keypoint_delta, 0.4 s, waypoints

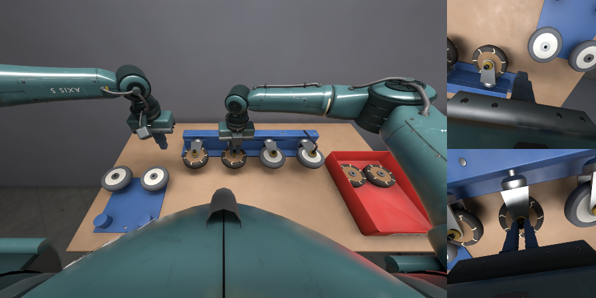R 41 427 353, 1 100 -1, 100 -1 4, 12. L -198 368 327, 1 100 1, -100 1 -1, 0. Base. Head 0 50. Camera 549, 0 76 64, 100 0 0

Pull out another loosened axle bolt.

R501494499511500497485500507 L499500501496501499505500499 B500500500 E501500
